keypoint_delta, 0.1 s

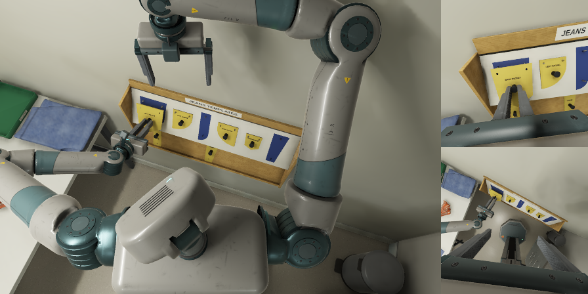R -100 642 455, 0 100 0, 100 0 1, 128. L -298 1124 584, 28 47 84, 95 0 -32, 17. Camera 2142, 0 92 39, 100 0 0

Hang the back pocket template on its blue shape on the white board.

R500500500 L501496503484500505516500495
